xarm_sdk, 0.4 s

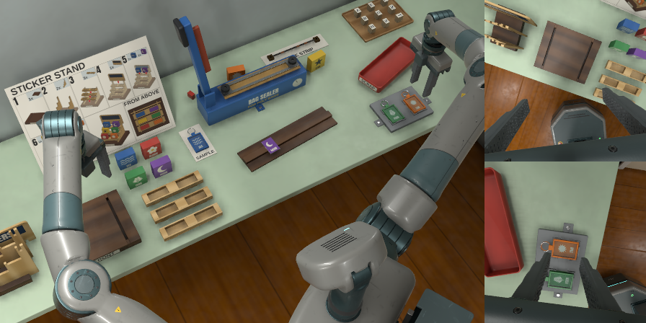R 228 -879 107, 0 -1 -100, -88 48 0, 51. L 707 33 316, 0 0 -100, 0 -100 0, 128. Base. Camera -68 513 1692, 31 -46 -83, -83 -55 -1
right.set_servo_cartesian([228.3, -878.8, 106.7, -179.7, -0.4, -118.6])
right.set_gripper_position(340)
left.set_servo_cartesian([706.9, 33.2, 316.4, -179.9, 0.1, 0.1])
left.set_gripper_position(850)
base.move(0.0, 0.0, 0.0)

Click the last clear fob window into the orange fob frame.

right.set_servo_cartesian([228.6, -878.7, 138.1, -179.8, -0.3, -118.6])
right.set_gripper_position(634)
left.set_servo_cartesian([707.2, 32.6, 315.9, -179.9, 0.1, 0.1])
base.move(0.0, 0.1, 0.0)
